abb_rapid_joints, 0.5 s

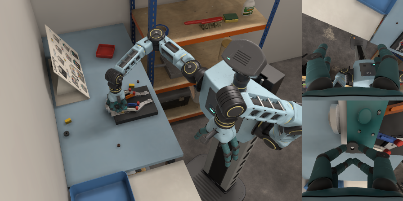R joints 57 99 -68 110 -85 76 28, 368 -463 91, 3 8 -100, -95 31 0, 22, tips 19 -19 130, 19 19 131, -19 6 127, -19 -5 126. L joints 162 15 -136 60 -26 115 -60, 412 166 532, 0 0 -100, 0 -100 0, 112, tips 19 66 131, 19 -66 131, -19 -66 131, -19 66 131. Torso joints 715. Base. Camera 927 424 1375, -43 -48 -76, -76 65 2
T_ROB_R: MoveAbsJ [57.2,99.0,-67.8,109.6,-84.6,76.0,28.3], vmax, fine, tool0;
T_ROB_R: g_MoveTo 22.1;
T_ROB_R: Set_thumb [18.5,-19.3,130.2];
T_ROB_R: Set_index [18.6,19.1,130.6];
T_ROB_R: Set_middle [-18.6,5.9,126.5];
T_ROB_R: Set_ring [-18.6,-5.5,126.4];
T_ROB_L: MoveAbsJ [161.8,15.2,-135.5,59.6,-25.9,114.9,-60.1], vmax, fine, tool0;
T_ROB_L: g_MoveTo 111.7;
T_ROB_L: Set_thumb [18.6,66.1,131.0];
T_ROB_L: Set_index [18.6,-66.1,131.0];
T_ROB_L: Set_middle [-18.6,-66.1,131.0];
T_ROB_L: Set_ring [-18.6,66.1,131.0];
Set_torso [714.6];
Set_base [0.0,0.0,0.0];

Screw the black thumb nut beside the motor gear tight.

T_ROB_R: MoveAbsJ [60.1,99.2,-70.4,110.1,-90.8,73.8,107.2], vmax, fine, tool0;
T_ROB_R: g_MoveTo 7.7;
T_ROB_R: Set_thumb [18.3,-9.3,127.6];
T_ROB_R: Set_index [18.6,2.3,124.9];
T_ROB_R: Set_middle [-18.6,4.2,125.8];
T_ROB_R: Set_ring [-18.6,-3.8,125.7];
